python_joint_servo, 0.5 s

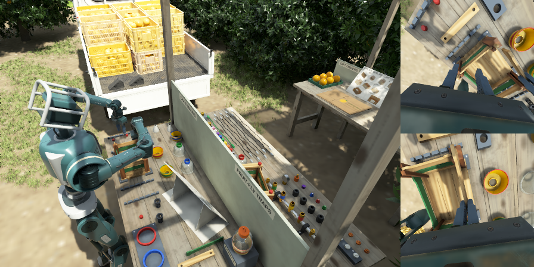R joints 82 -9 -92 67 -96 74 -1, 449 165 178, 4 20 -98, 98 -21 0, 5. L joints 113 71 -121 118 -88 78 -114, 387 328 215, 0 0 -100, 37 -93 0, 40. Torso joints 491. Base. Camera -19 -1171 1297, 47 64 -61, 81 -59 0
right.servo_j([1.434, -0.152, -1.609, 1.176, -1.683, 1.300, -0.023])
right.gripper.move(0.005)
left.servo_j([1.973, 1.245, -2.116, 2.052, -1.538, 1.369, -1.992])
left.gripper.move(0.040)
torso.move(0.491)
base.move(0.000, 0.000, 0.000)

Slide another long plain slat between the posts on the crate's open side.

right.servo_j([1.394, -0.166, -1.634, 1.144, -1.700, 1.269, -0.036])
right.gripper.move(0.000)
